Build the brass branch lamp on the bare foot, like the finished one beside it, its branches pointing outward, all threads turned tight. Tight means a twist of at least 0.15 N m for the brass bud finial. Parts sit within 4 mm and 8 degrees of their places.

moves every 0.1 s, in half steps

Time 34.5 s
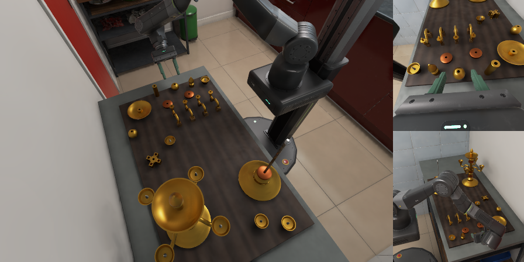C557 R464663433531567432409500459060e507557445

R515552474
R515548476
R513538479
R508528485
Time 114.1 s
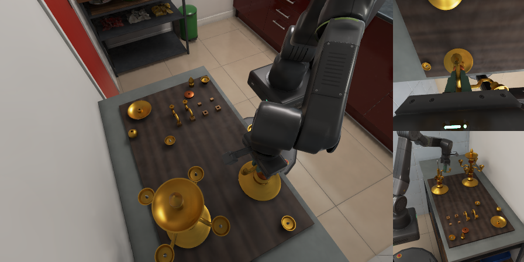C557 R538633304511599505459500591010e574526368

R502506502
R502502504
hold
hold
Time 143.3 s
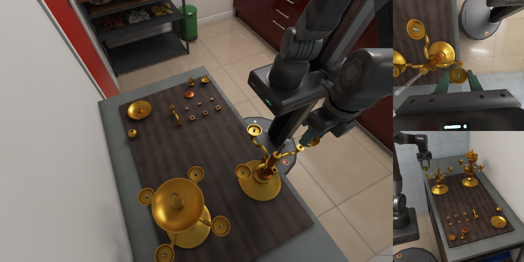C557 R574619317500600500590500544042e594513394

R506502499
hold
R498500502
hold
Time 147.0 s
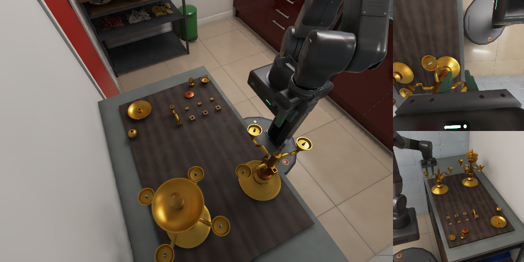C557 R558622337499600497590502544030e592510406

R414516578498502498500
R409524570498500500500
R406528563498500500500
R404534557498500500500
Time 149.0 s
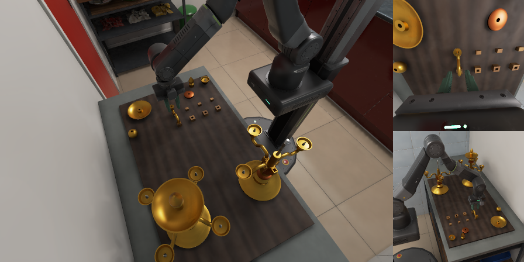C557 R469658380505599489591500542030e531534396

hold
hold
hold
R504498498
R504496498
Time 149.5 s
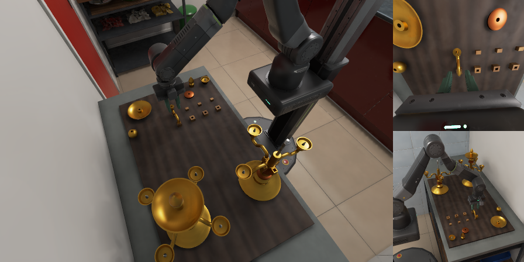C557 R470658380505599489591500542030e531534396

hold
hold
hold
R502520500
R502540500
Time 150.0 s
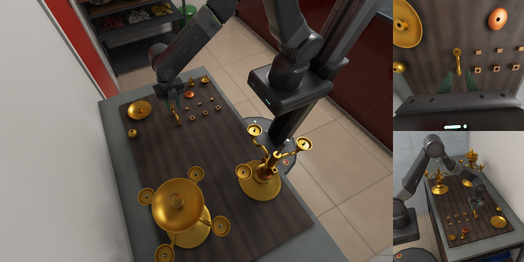C557 R470660380505599489591500542030e531534396

R502544500
R502538500
R502532500
R504526502
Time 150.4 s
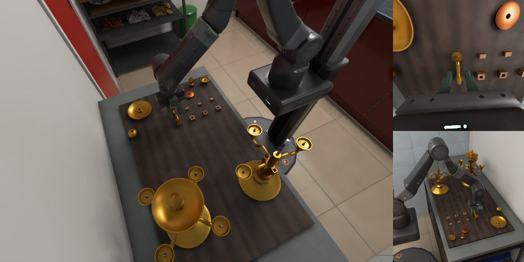C557 R470669380505599489591500542030e526539394

R502514502
R502504500
hold
R502498500500500500470
hold
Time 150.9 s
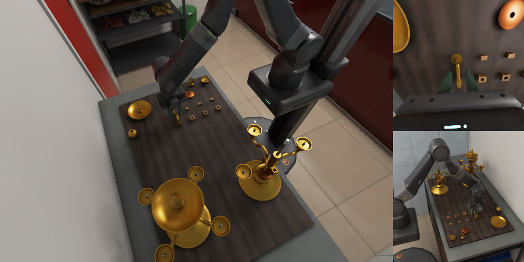C557 R470671380505599489591500542030e525540394

hold
hold
hold
hold
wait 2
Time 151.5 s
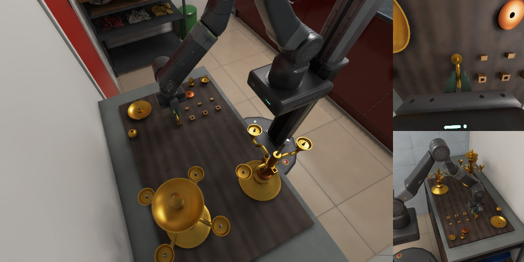C557 R470671380505599489591500542010e525540394

R502476500
R504454498500502500500
R515446494500510500500
R526448483500518500500
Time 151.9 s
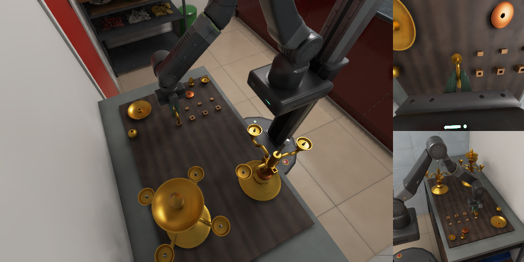C557 R471663379505599489592500539010e530536395

R542448471500530500500
R555450462500542500500
R570450452500552500500
R581448445500558500500
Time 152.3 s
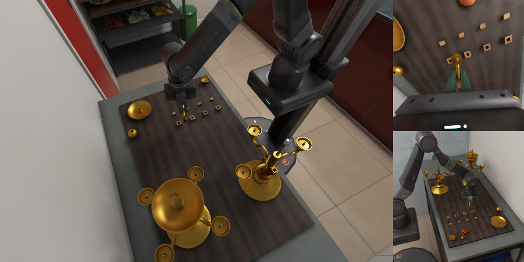C557 R483652371501599488600500509010e544526394

R585446444500562500500
R585446444498564500500
R585446444498564500500
R585446444500564498500
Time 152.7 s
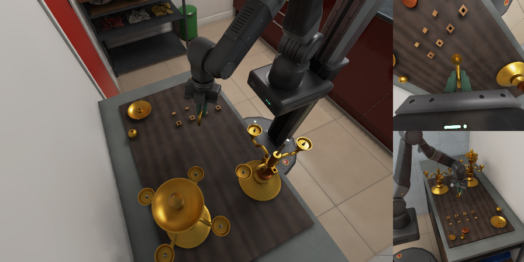C557 R501641358495599489593501463010e563517395

R585446444500566498500
R585446444498566500500
R585446446498564500500
R585446446500564498500
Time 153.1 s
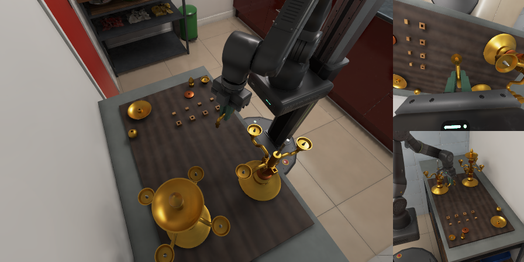C557 R520629346490599493564501423010e579513399

R585446444500564498500
R585446444498566500500
R585446446498566500500
R583446446498564498500
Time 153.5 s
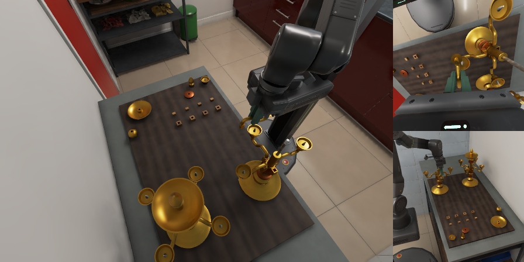C557 R539617333487599498520500402010e588511402

R581454443500564498500
R577466443500566498500
R568482442500566498500
R559496445498564498500
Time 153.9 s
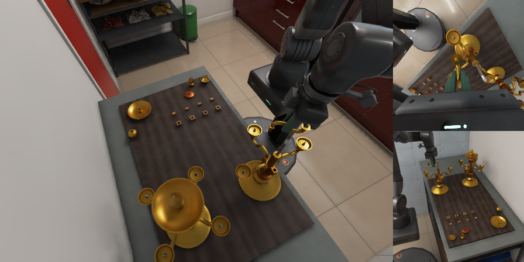C557 R556609321488599504471500404010e591512397

R549516444498564500500
R541532445500564500500
R531550445500564500500
R520562448498560500500
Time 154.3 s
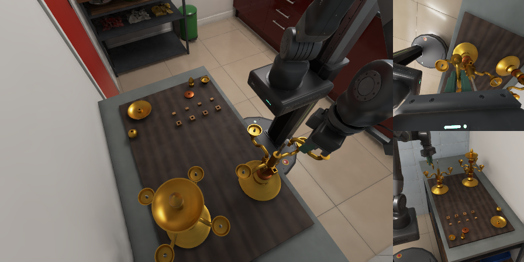C557 R566616308491599509429500429010e593517382

R511564455498550500500
R506556465498540500500
R505540476498530500500
R504524486498518500500
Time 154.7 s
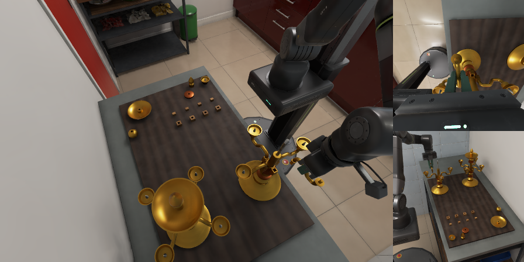C557 R568629299494599511411500455010e592523370

R500512496500508500500
hold
R500498502
hold
hold
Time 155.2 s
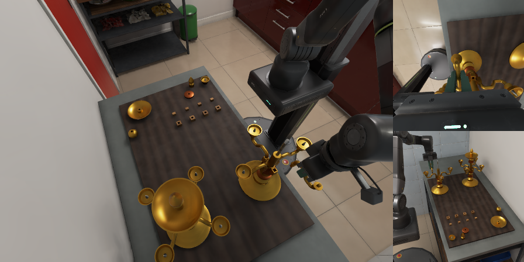C557 R568631298495599511409500458010e592524368

hold
R500498504
hold
R498498504
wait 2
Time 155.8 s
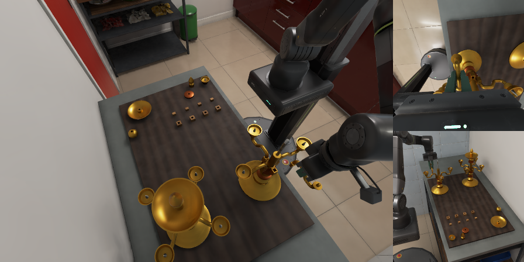C557 R567630299495599511409500458010e592524368

hold
R482498500
R460498495
R450500494
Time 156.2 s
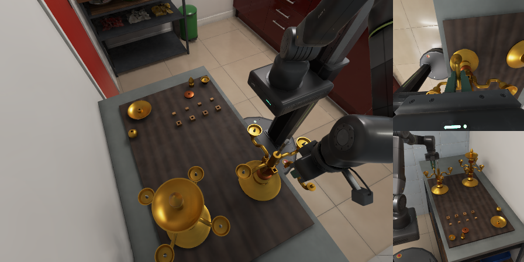C557 R562630298495599511409500458010e590524367

R454500494
R468504498
R484510500
R496512502
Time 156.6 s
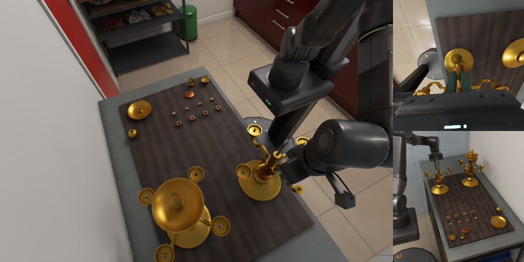C557 R556632297495599511409500458010e587526365

R500510502
R500506502
hold
hold
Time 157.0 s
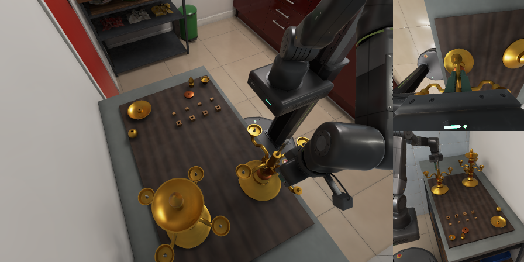C557 R556634297495599511409500458010e586527364

R502498502500498500500
hold
hold
R500504502
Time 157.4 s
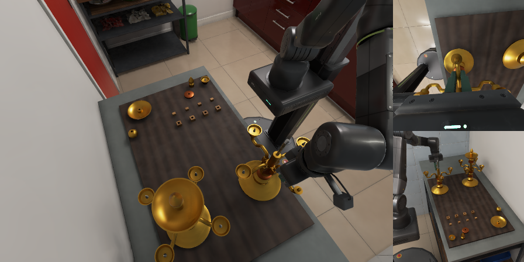C557 R556634297495599511410500457010e586527364

R500512502
R500516502
R500514504500500500516
hold
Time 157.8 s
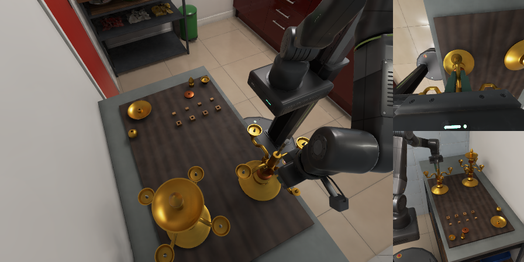C557 R556637297495599511410500457010e586528363

hold
hold
hold
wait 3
R502472502
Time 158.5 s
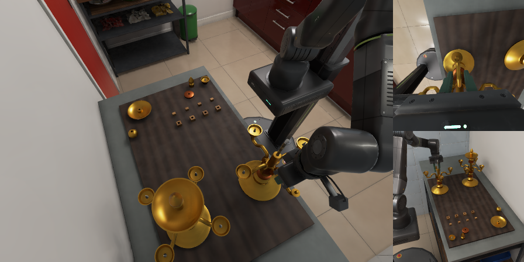C557 R556637297495599511410500457026e586528363

R505442507
R521420527498500500500
R539414547498500500538
R556426569498500500500
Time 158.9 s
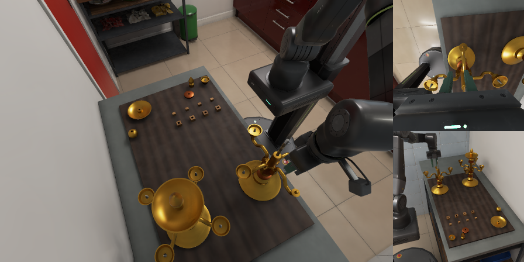C557 R560622302495599510410500457026e589521374

R564450586498498498500
R546474604498498498500
R518494615498498498500
R488512615
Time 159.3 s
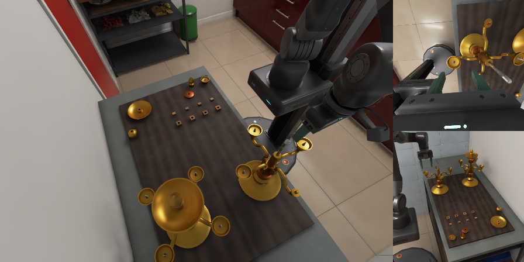C557 R570615324496600508410500456064e594512397

R466526611498498498500
R451534605
R443538602
R440540599498498500500
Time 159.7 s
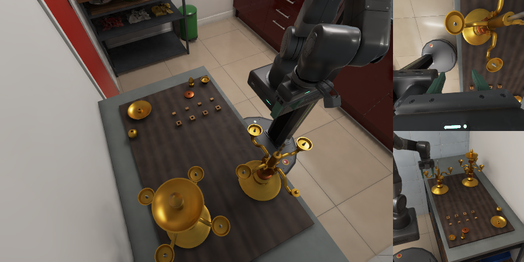C557 R560622347497600507411500455064e593509411

R440540597
R440540597498498500500
R438542597
R438542597500500500500
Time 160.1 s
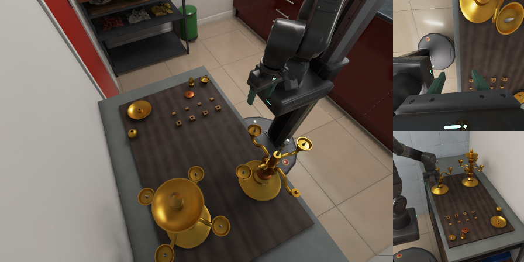C557 R547631369498600505411500454064e592509416

R438540597498498500500
R438540597
R438542597500498500500
R438542597
